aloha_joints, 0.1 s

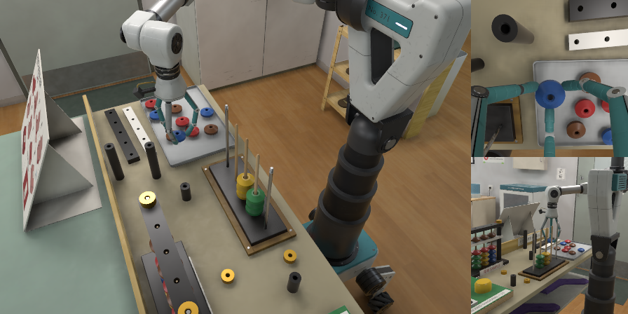R joints 76 68 -85 110 -100 83 -16, 440 -285 89, 1 0 -100, -51 -86 -1, 39, tips 0 -25 199, 23 14 199, -23 14 199. Torso joints 359. Base. Camera 607 465 765, -30 -63 -71, -91 42 0
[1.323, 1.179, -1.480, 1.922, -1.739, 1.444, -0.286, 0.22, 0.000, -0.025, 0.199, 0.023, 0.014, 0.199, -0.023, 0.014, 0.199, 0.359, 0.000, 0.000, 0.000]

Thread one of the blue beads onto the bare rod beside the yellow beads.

[1.408, 1.158, -1.417, 2.031, -1.661, 1.579, -0.149, 0.14, 0.000, -0.011, 0.195, 0.006, 0.004, 0.193, -0.006, 0.003, 0.193, 0.359, 0.000, 0.000, 0.000]
